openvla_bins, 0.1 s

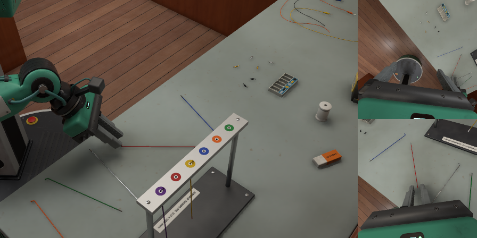R -138 42 917, 61 56 57, -1 72 -70, 17. L 40 -366 958, -1 70 72, -1 72 -70, 110. Camera 718, 1 -70 -72

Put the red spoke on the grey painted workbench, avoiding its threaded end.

126 124 123 129 128 128 116 128 128 128 128 128 128 255
